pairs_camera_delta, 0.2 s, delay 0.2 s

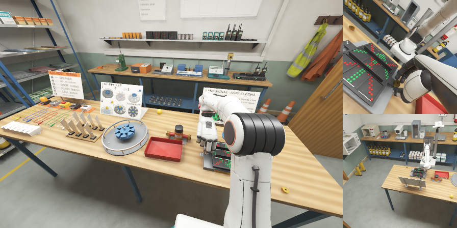R 218 206 698, -2 83 55, -9 55 -83, 25, tips 22 44 176, 34 91 178, 8 89 178, -14 61 80, -31 59 72. Base. Camera 655, 0 -81 -59

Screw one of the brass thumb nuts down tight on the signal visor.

position x=+0 y=+1 z=-1 rotation rx=-0.6 ry=-42.4 rz=-32.1 grip=+15 thumb thumb_x=-1 thumb_y=-8 thumb_z=+0 index index_x=+0 index_y=+7 index_z=+0 middle middle_x=+0 middle_y=+8 middle_z=+0 ring ring_x=+0 ring_y=-3 ring_z=+11 little little_x=+1 little_y=-3 little_z=+8 | base forward=+0 left=+0 turn_left=+0.0
